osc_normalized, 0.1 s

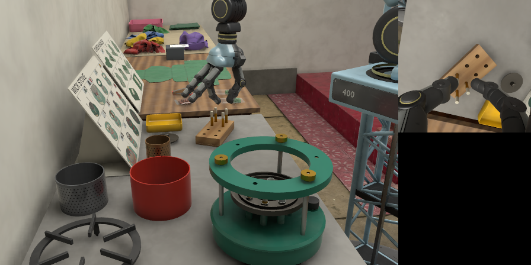R 281 -453 147, 8 1 -100, 99 -14 8, 21, tips 0 -23 176, 30 125 157, 0 21 178, -30 125 157. Base. Camera 967 553 540, -46 -79 -39, -86 51 -3

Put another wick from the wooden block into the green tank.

[-0.022, -0.046, -0.054, -0.002, 0.001, 0.006, 0.73, 0.000, 0.000, 0.000, 0.000, 0.000, 0.000, 0.000, 0.000, 0.000, 0.000, 0.000, 0.000, 0.000, 0.000, 0.000]
